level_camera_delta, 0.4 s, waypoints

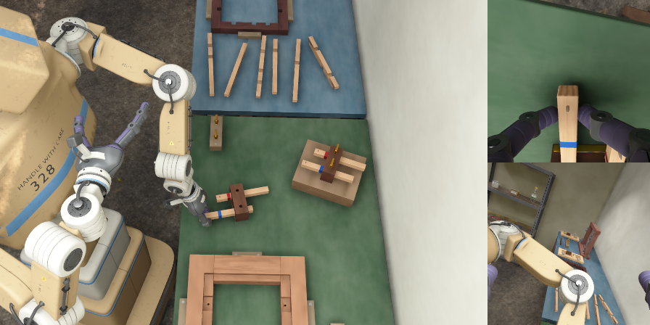R -234 887 644, 5 10 99, 94 -34 -2, 126, tips 0 -74 146, 0 74 147. L -63 1468 709, 29 96 2, -21 5 98, 14, tips 0 15 146, 0 -16 147. Base. Camera 1495, 3 85 52, 100 -3 0

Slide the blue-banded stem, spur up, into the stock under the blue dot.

R500500500 L506500502500500500486t500487494i500518492 B500500500
